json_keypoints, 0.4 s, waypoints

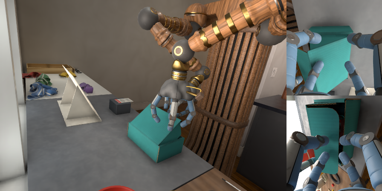R 463 42 1017, 72 2 -69, -51 69 -51, 39, tips 0 -29 178, 30 0 179, 0 30 179, -30 0 179. L 589 167 1036, 0 0 -100, 69 72 -1, 82, tips 0 51 179, 51 0 179, 1 -51 179, -51 0 179. Base. Camera 1061 598 1323, -57 -77 -29, -82 56 11
{"right": {"points": [377.1, 40.0, 1100.7, 478.5, 21.7, 1032.4, 448.2, 62.8, 1002.2], "thumb": [0.0, -29.4, 178.5], "index": [29.6, 0.2, 178.6], "middle": [0.3, 29.6, 178.5], "ring": [-29.7, 0.1, 178.9]}, "left": {"points": [589.3, 167.1, 1156.1, 624.2, 203.6, 1035.8, 553.5, 129.5, 1036.4], "thumb": [0.0, 51.2, 179.1], "index": [50.9, -0.3, 178.8], "middle": [1.2, -50.8, 178.9], "ring": [-51.3, 0.0, 178.9]}, "base": [0.0, 0.0, 0.000]}

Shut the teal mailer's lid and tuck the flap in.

{"right": {"points": [388.3, 39.6, 1077.3, 489.7, 21.3, 1009.0, 459.4, 62.4, 978.8], "thumb": [0.0, -29.6, 178.6], "index": [30.8, 0.2, 178.9], "middle": [-0.6, 29.8, 178.6], "ring": [-30.0, 0.1, 179.0]}, "left": {"points": [586.4, 167.8, 1153.2, 621.9, 206.4, 1033.3, 551.0, 129.5, 1033.2], "thumb": [0.0, 50.4, 179.0], "index": [50.4, 0.0, 178.7], "middle": [-0.3, -52.8, 179.0], "ring": [-51.2, 0.0, 179.4]}, "base": [0.1, -0.1, -0.001]}
